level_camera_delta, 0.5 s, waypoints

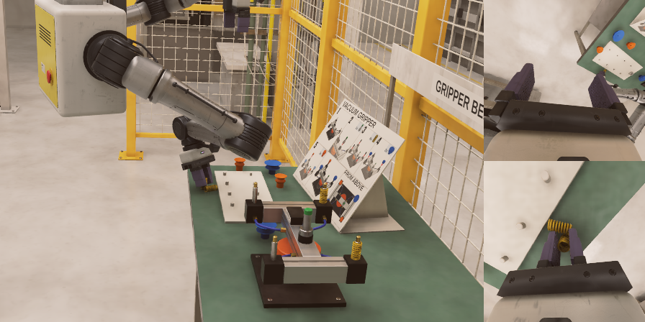R -72 722 1787, 33 91 -26, -62 -1 -79, 18. L -2 312 2215, 0 100 0, 45 0 -89, 94. Camera 740, 2 34 94, 100 -6 0

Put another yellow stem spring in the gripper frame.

R510454486500495500482 L500500500
